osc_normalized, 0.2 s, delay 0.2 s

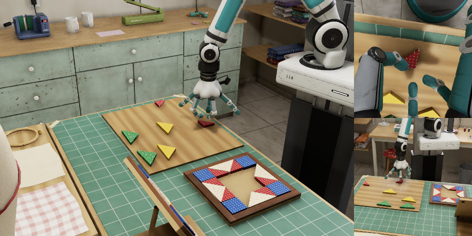R 343 -273 55, 1 1 -100, 87 49 1, 36, tips 0 -26 133, 113 -37 129, 15 21 133, -15 21 132, -111 -36 131. Base. Camera 1314 585 727, -61 -64 -47, -73 69 1

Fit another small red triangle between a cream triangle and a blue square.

[0.000, 0.000, 0.000, 0.000, 0.000, 0.000, 0.54, 0.000, 0.000, 0.000, 0.000, 0.000, 0.000, 0.000, 0.000, 0.000, 0.000, 0.000, 0.000, 0.000, 0.000, 0.000, 0.000, 0.000, 0.000]
